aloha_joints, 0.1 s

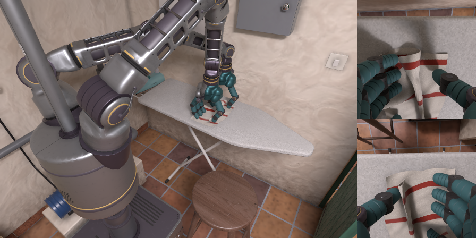R joints 6 47 -2 106 -35 28 -64, 646 -230 916, 0 4 -100, 4 100 4, 68, tips 0 -50 232, 37 47 234, 0 47 234, -37 47 234. L joints -32 89 -22 38 7 63 113, 818 -242 912, 0 -3 -100, -5 -100 3, 68, tips 0 50 232, 37 -51 234, 0 -47 235, -37 -47 235. Torso joints 232. Camera -275 -721 1747, 61 47 -64, 58 -81 -5
[-0.553, 1.557, -0.377, 0.662, 0.116, 1.091, 1.979, 0.34, 0.000, 0.050, 0.232, 0.037, -0.051, 0.234, 0.000, -0.047, 0.235, -0.037, -0.047, 0.235, 0.096, 0.827, -0.043, 1.855, -0.604, 0.496, -1.112, 0.34, 0.000, -0.050, 0.232, 0.037, 0.047, 0.234, 0.000, 0.047, 0.234, -0.037, 0.047, 0.234, 0.232]

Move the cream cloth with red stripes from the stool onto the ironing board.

[-0.552, 1.543, -0.377, 0.682, 0.116, 1.084, 1.973, 0.34, 0.000, 0.050, 0.232, 0.037, -0.050, 0.234, 0.000, -0.047, 0.235, -0.037, -0.047, 0.235, 0.086, 0.823, -0.042, 1.857, -0.602, 0.500, -1.104, 0.34, 0.000, -0.050, 0.232, 0.037, 0.047, 0.234, 0.000, 0.046, 0.234, -0.037, 0.047, 0.234, 0.232]
